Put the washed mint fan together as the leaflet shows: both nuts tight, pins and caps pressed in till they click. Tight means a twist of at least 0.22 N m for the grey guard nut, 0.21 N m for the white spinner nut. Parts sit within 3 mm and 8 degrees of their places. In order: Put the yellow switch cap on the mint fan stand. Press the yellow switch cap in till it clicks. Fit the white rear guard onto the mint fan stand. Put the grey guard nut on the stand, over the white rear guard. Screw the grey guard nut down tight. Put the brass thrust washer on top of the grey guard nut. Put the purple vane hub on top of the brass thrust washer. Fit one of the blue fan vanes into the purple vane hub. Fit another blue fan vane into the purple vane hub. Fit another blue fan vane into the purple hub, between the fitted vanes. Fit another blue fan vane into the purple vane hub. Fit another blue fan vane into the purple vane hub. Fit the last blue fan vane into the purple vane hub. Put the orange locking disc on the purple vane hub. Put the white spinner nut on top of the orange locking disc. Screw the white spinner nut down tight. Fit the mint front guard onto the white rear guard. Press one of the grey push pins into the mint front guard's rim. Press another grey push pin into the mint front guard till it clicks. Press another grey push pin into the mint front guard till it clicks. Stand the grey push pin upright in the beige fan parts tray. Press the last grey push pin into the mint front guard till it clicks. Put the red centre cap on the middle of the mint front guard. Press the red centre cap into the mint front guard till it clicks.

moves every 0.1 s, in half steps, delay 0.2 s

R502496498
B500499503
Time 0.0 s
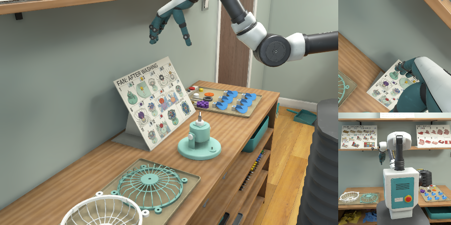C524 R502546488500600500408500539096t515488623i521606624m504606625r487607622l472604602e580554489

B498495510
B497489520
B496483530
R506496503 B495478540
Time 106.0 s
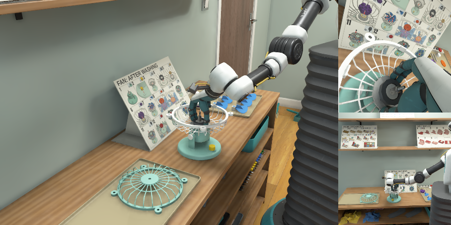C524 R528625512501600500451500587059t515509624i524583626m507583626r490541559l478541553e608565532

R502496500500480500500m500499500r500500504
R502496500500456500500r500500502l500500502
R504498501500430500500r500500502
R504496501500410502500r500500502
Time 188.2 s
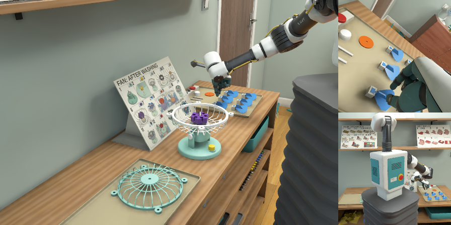C524 R560634608504600507552492585002t514535624i516559625m506543575r490540566l478539559e613557549

hold
R502510502
R503526507
R505534507500502500500
R503532507
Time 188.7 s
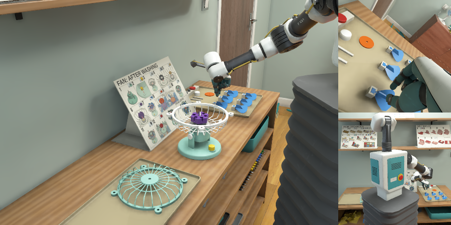C524 R560637609504600507552492585002t514535624i516559625m506543575r490540566l478539559e612560547

R501528504
R500522500
R501516496
R501512496
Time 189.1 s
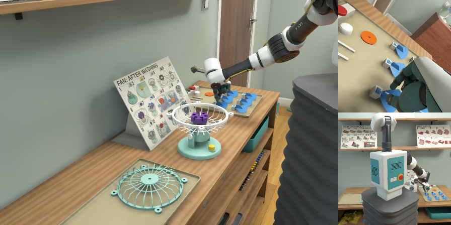C524 R561644610505600507553492585002t514535624i516559625m506543575r490540566l478539559e608567541

hold
hold
R500496498
hold
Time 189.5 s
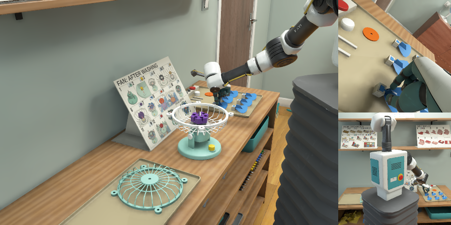C524 R561646610504600507553492585002t514535624i516559625m506543575r490540566l478539559e607568540

R501496496
hold
Rt501506500i501496500
hold
Rt500506500i500495500
Rt500505500i500495500
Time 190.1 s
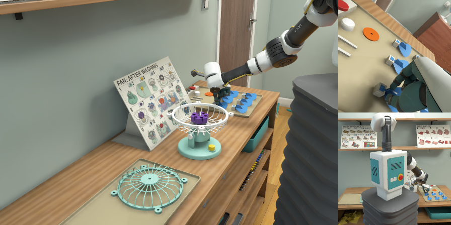C524 R561646610504600507553492585000t515539625i516556626m506543574r490540566l478539559e607568540

Rt500503499i500498499
Rt501507497i501494497m500500498r500500498l501500499
Rt501512495i502489495m500500497r500500497l501500497
Rt501513495i502488495m500500497r500500497
